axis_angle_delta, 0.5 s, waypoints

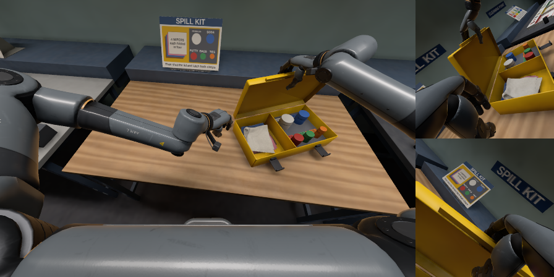R 656 -328 316, 23 6 -97, 93 27 24, 44, tips 17 17 124, 26 77 125, 6 77 125, -15 77 121. L 472 -61 212, 21 -17 -96, -72 64 -27, 23, tips 17 -27 123, 25 -67 124, 6 -67 124, -13 -40 67. Base. Head 0 55. Camera 122 0 655, 57 0 -82, 0 -100 0

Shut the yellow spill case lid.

right position: -5.5 -1.6 -1.8; rotation: 0.29 -0.96 0.01 9.7; gripper: 4.4; thumb: 0.0 0.0 0.0; index: 0.0 -0.1 0.0; middle: 0.0 0.0 0.0; ring: 0.0 -0.1 0.0
left position: 0.0 0.0 0.0; gripper: 2.4; thumb: 0.0 0.1 0.0; index: 0.0 0.0 0.0; middle: 0.0 0.0 0.0; ring: 0.0 0.0 0.0
base: 0.0 0.0 0.0
